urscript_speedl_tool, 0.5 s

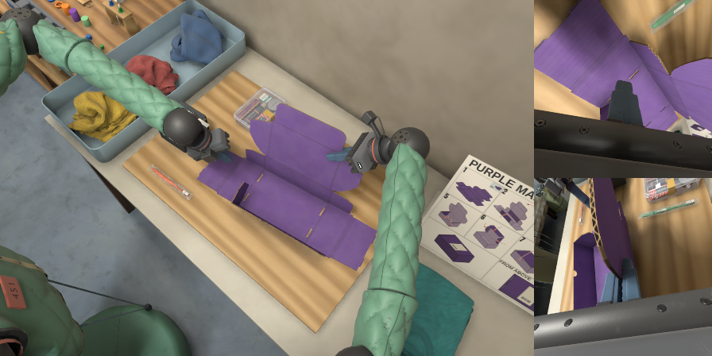R 159 894 555, -72 63 29, 52 22 82, 2. L -129 992 609, 45 89 10, 88 -46 8, 0. Base. Camera 1108, -1 88 48, 100 1 0

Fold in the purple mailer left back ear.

speedl(in_tool([0.000, 0.000, 0.000, 0.00, 0.00, 0.00]), a=5) # right
rq_move(255) # right
speedl(in_tool([0.105, 0.002, 0.072, -0.54, -0.22, 0.88]), a=5) # left
rq_move(255) # left
set_base([0.000, 0.000, 0.000])
